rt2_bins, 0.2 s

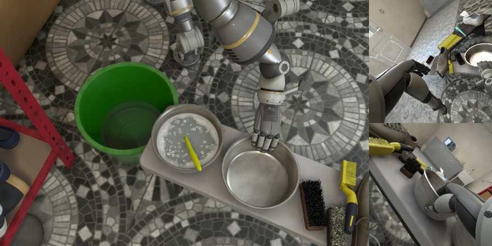R 663 -154 31, 25 -19 -95, 84 -45 31, 0, tips 14 39 105, 18 49 106, 2 48 105, -10 48 101, -22 51 92. L 572 45 379, 0 0 -100, -100 0 0, 81, tips 13 10 103, 18 -89 104, 3 -89 105, -11 -90 102, -24 -88 86. Camera 971 -497 1052, -40 16 -90, 40 92 -1

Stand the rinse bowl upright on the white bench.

0 128 128 128 128 128 128 255 127 128 128 128 128 128 128 128 128 128 128 128 127 128 128 132 143 135 128 128 128 0 128 128 128 128 128 128 128 128 128 128 128 128 128 128 128
